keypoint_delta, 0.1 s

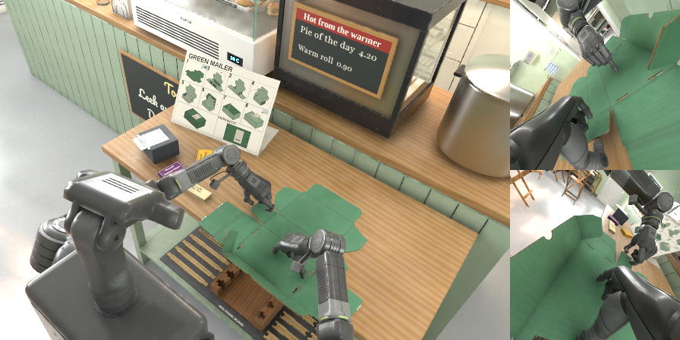R 152 1083 714, 0 100 1, -68 -1 73, 72, tips 15 -13 122, 15 103 124, 7 44 75, -10 40 66, -22 39 60. L 66 1072 922, 19 98 5, -83 13 54, 26, tips 17 -19 106, 16 -77 107, 7 -44 75, -10 -40 66, -21 -39 59. Base. Camera 1896, 3 70 72, 100 -5 0

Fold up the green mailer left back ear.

R501512498490500508510502486t499506501i501488503m500500500r500500500l500500500 L503521498499501503506499498t499502500i500500500m500500500r500500500l501500500 B500500500
